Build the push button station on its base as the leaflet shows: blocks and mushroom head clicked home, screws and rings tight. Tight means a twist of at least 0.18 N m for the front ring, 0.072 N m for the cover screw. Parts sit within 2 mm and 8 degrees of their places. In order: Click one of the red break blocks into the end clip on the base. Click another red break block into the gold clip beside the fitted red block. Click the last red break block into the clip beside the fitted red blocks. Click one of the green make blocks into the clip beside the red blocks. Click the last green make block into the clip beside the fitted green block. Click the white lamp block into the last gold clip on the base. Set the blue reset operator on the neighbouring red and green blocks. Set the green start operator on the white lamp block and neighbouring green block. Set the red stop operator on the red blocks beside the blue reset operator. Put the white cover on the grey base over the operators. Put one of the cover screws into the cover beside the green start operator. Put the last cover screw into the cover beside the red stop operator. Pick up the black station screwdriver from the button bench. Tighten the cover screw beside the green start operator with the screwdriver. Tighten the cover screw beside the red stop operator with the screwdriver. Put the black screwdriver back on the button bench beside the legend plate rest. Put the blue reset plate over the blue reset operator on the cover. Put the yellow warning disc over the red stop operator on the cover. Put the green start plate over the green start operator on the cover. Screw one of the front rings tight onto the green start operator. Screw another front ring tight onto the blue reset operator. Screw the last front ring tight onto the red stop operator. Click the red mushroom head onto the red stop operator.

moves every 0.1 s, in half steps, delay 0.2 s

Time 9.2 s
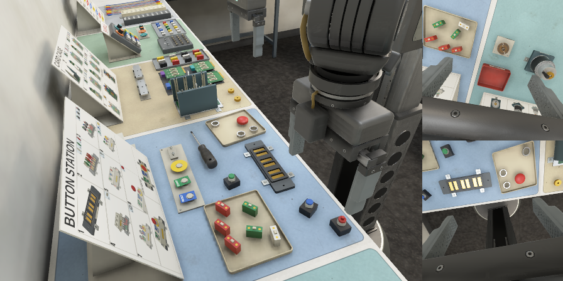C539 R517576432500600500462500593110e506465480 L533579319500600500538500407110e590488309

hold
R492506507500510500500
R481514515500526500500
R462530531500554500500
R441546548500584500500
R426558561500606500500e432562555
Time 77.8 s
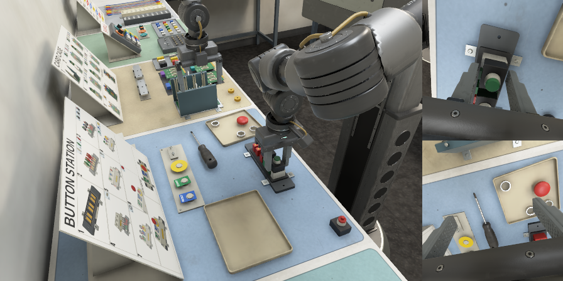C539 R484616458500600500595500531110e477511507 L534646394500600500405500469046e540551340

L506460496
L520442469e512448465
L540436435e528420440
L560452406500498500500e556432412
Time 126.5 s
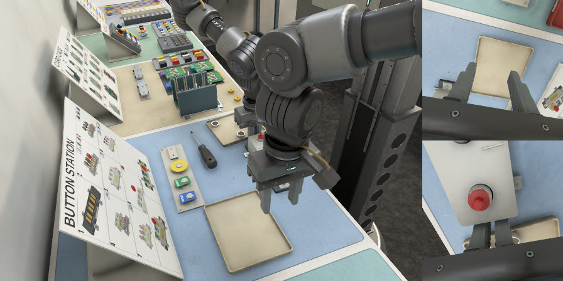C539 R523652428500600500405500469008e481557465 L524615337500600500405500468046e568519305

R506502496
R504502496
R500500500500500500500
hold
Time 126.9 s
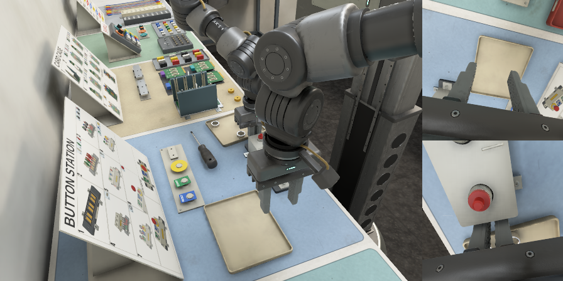C539 R523652428500600500405500469008e481557464 L524615337500600500405500469046e568519305

hold
hold
hold
R500500500500500500514 L498480502500504500508
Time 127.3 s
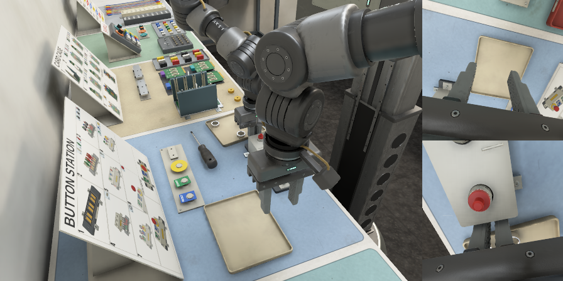C539 R523652428500600500405500469008e481557464 L524615337500600500405500469046e568519305

R500496500500500500516 L496458506504512500500
R498480500 L487432519512544503500
R488462503 L478418536520578507500
R448454508500498500500 L473428546525600512500e512460503
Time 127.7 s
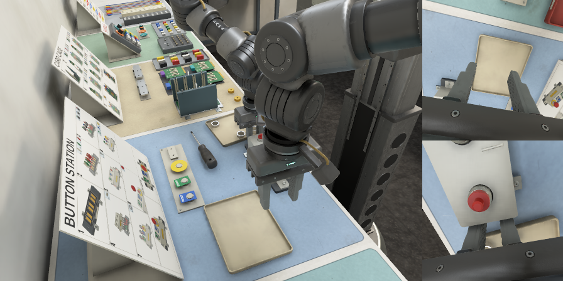C539 R523651428500600500405500469024e481556464 L524611338500600501404500472046e569516305

R407456514500496500500 L469448550529610518500e506474504
R377472518500494500500 L465470550528614524500
R367490521500494500500 L463478551528614530500
R365504521500494500500 L465486550529612536500
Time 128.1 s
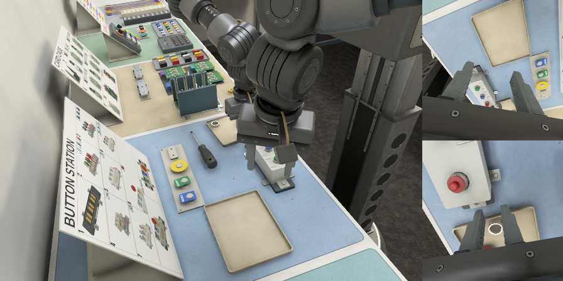C539 R513643429500600500405500467024e477548470 L519597346498598518406492534054e571509306

R375510518e485482549 L467488550529608542500
R407516514500496500500e492494533 L469492548527606550500
R442520508e497504516 L469494548528604556500
R476516504 L469496548528600562500e490514503
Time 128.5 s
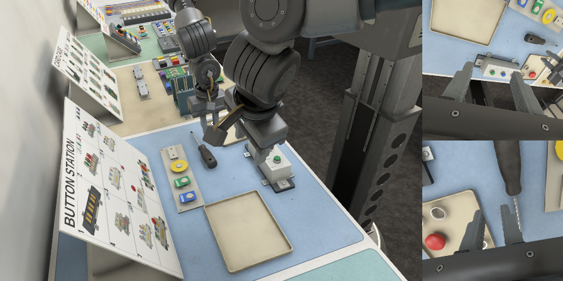C539 R486643433500600500407500464024e472543484 L511594356497592539463463585054e569510306

R492506501 L469494548529596566500
L469494548527594572500
L469496548527588578500
L467494546526582582500
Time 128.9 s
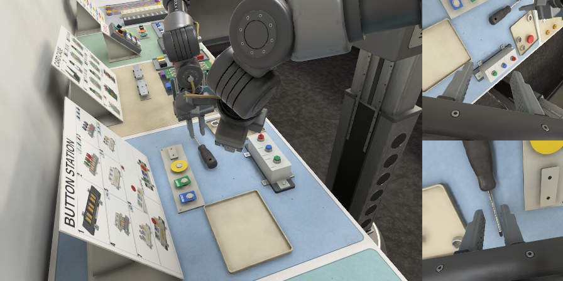C539 R478645434500600500407500463024e471544485 L504593366496581559543448574054e567513307

L471494544523574581500
L478494536518556563500
L486498523513536543500
L491498511508518524500
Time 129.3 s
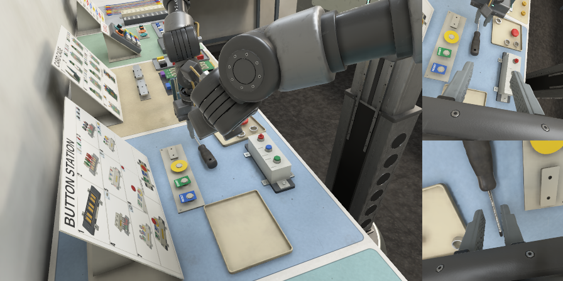C539 R478646434500600500407500463024e471544485 L498592375495566575595481524054e563519309

L498500504
hold
hold
hold
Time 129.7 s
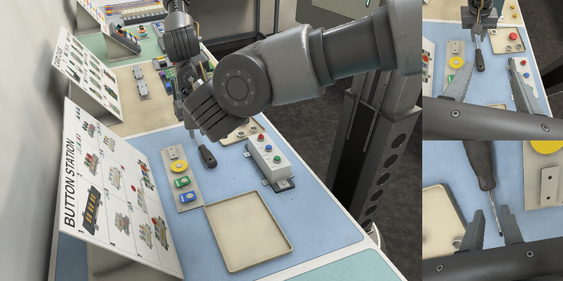C539 R478646434500600500407500463024e471544485 L496591378495560580600500506054e561521310

R500520502
R498538502
R500548502500498500500
R500544500
